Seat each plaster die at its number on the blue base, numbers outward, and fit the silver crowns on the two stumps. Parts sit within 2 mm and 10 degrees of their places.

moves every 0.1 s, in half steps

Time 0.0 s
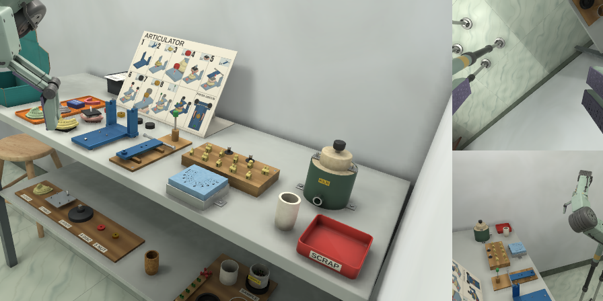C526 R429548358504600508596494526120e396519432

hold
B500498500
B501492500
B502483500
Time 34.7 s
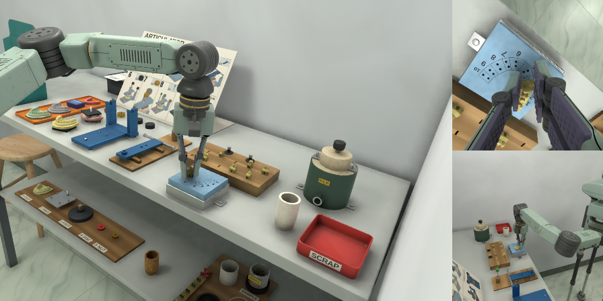C526 R489595425500600500401500490014e403543450

R501502504
hold
hold
hold
R500506500
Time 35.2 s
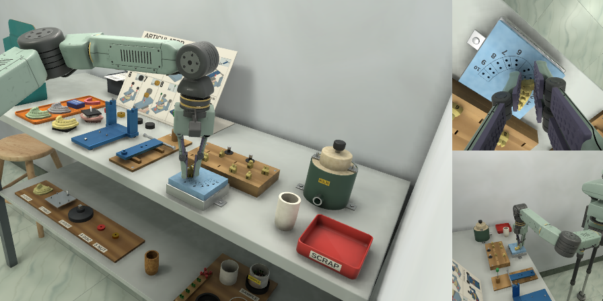C526 R489595425500600500401500489014e403544450

R500510500
hold
hold
hold
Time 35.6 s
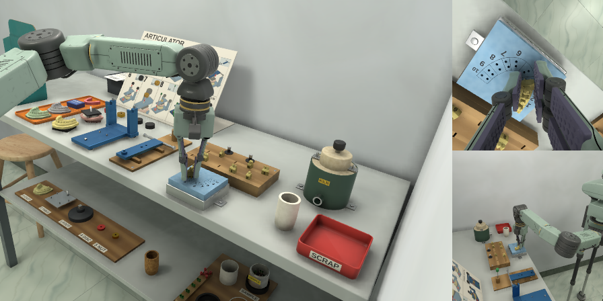C526 R489596425500600500401500489014e403544450

R500506500
R500510500
R500512500
R500508500
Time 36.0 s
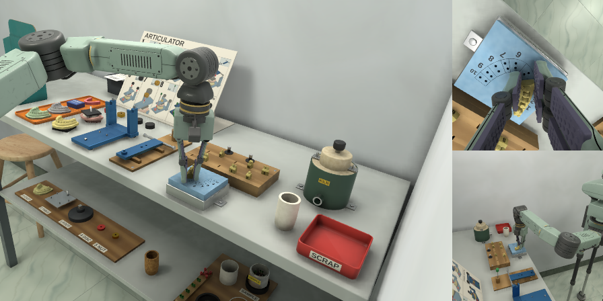C526 R489598425500600500401500489014e403545450

hold
R500502500
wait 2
R500502500500500500512
hold
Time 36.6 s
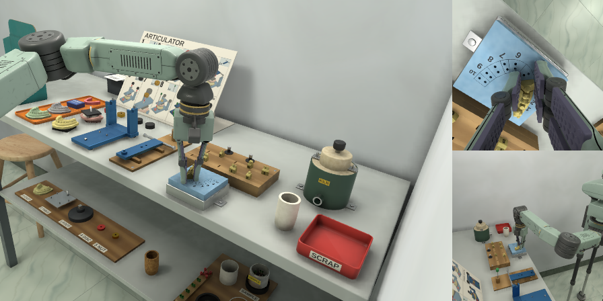C526 R489598425500600500401500489018e403545450

hold
hold
hold
hold
R500490500
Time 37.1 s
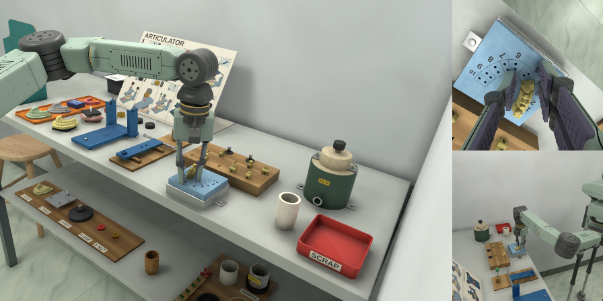C526 R489598425500600500401500489026e403545450

R500474500
R507462504500494500500
R523462509500486500500
R549470519500472500500
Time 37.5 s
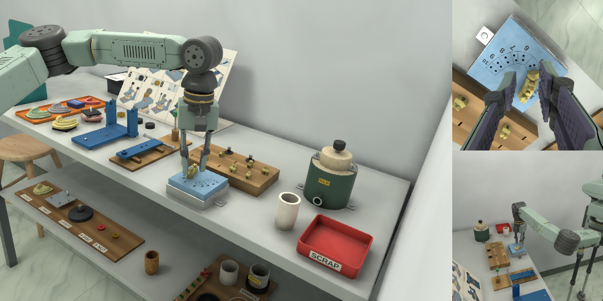C526 R492591427500600500401500483026e404542449

R577482531500454500500
R598492540500440500500
R604500541500436500500
R606500542502436498500
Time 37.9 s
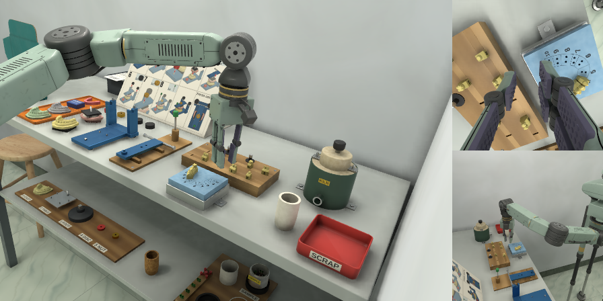C526 R509589433499600499413499450026e420540444

R607500544502436498500
R603504543502436498500
R599512542502438498500
R582524535502450498500
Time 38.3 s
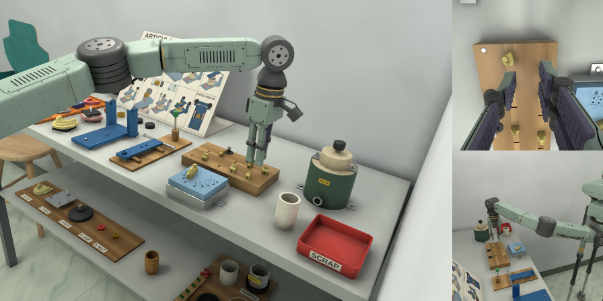C526 R532590443499600499447499415026e441542432

R556538523502466498500
R528544512502484498500
R511540506502494498500
R502530502
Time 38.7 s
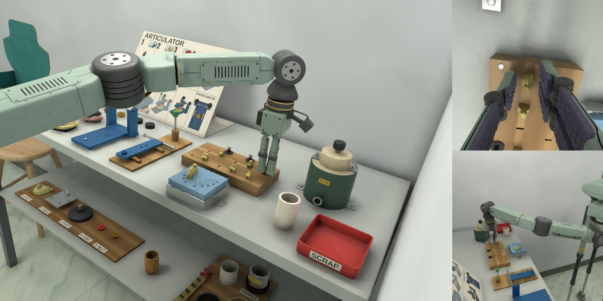C526 R537598445499600500457499410026e450548426

R500520500
R500512500
hold
hold
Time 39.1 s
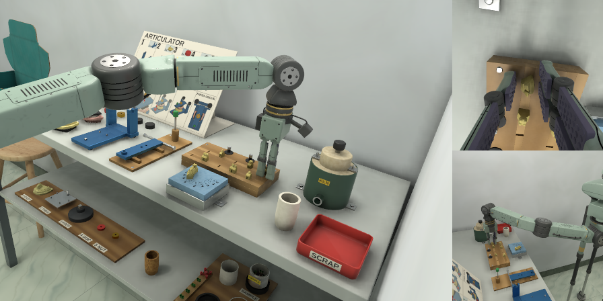C526 R537601445500600500457500410026e449549427

hold
R500500500500500500483
hold
hold
hold
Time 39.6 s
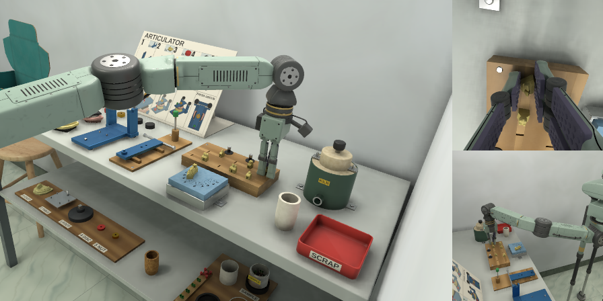C526 R537600445500600500457500410016e449549427

hold
hold
R500496500500500500493
R500480500
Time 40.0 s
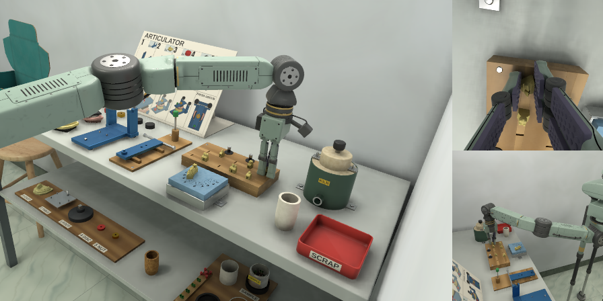C526 R537600445500600500457500410015e449549427

R498458498
R485440493500506500500
R467432484500512500500
R437448472500522500500
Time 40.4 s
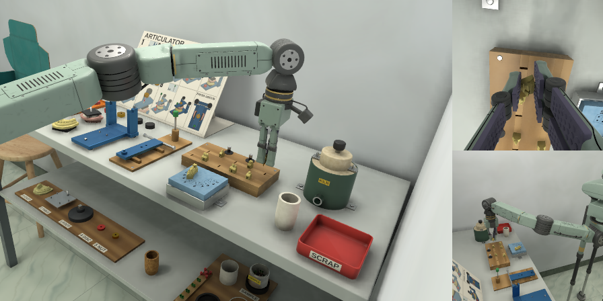C526 R535591444500600500454500411015e446543428

R413470458500530500500
R396490451498536502500
R391496447498540502500
R393500448498540502500
